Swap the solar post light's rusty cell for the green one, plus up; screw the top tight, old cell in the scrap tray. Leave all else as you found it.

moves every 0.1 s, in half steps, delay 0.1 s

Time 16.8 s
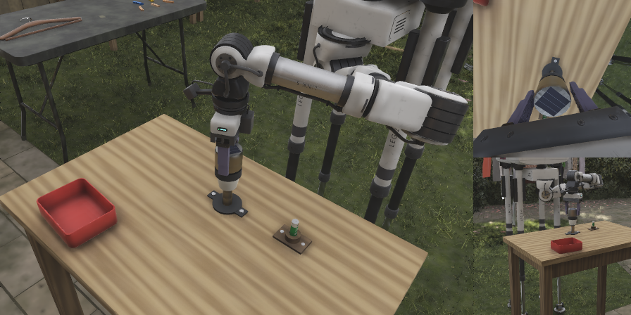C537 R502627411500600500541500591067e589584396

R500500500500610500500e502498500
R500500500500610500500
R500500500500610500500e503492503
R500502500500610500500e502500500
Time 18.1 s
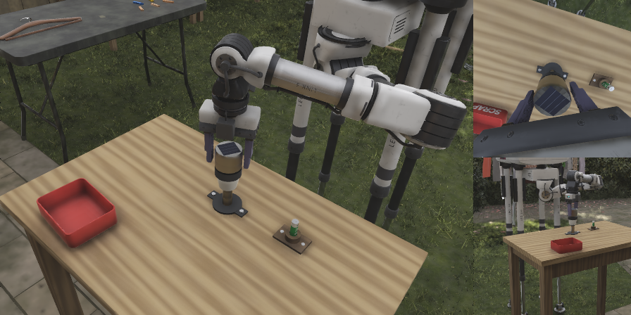C537 R502627411500600500598500478067e588586395

R500500500500500500460
R500500500500492500490
R500500500500454500490
R498500500500412500490
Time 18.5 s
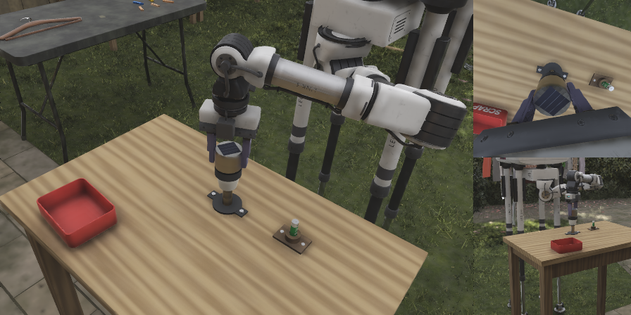C537 R502627411500600500598500483057e588585395

R498500500500388500500
R498500500500384500500
R498500500502384500500
R498500500502384500500e505470512
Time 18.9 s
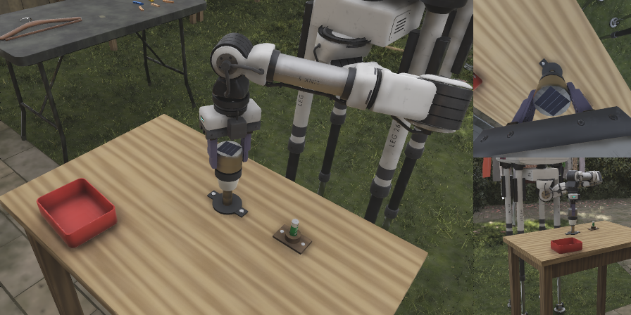C537 R502627411500600500588500547057e590579398

R498500500500384500500e502484507
R498500500500384500500e500500500
R498500500502384500500e500500500
R498500500502384500500e499504498
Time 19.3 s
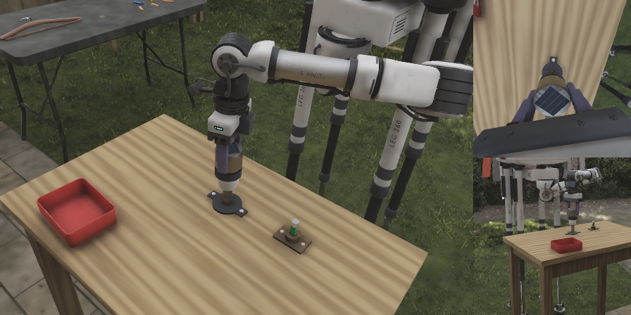C537 R502627411500600500517500599057e591575399

R498500500502384500500e500500500
R498500500502384500500e499506498
R496500499502382500500e500500500
R496500499501382502500e500504498
